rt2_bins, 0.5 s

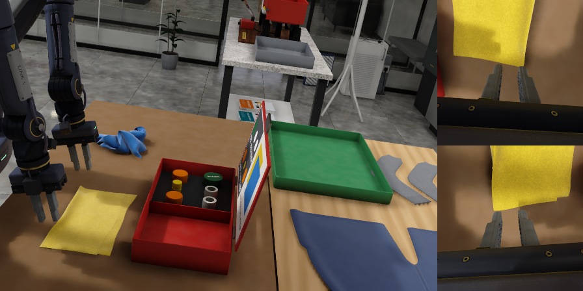R 368 -132 901, 24 1 -97, 97 2 24, 22. L 369 127 909, 24 1 -97, -97 -4 -24, 22. Base. Camera 738 -1147 1573, 0 92 -39, 99 6 13

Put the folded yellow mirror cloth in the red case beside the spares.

0 167 145 143 130 148 182 203 131 110 140 116 146 185 205 128 128 128
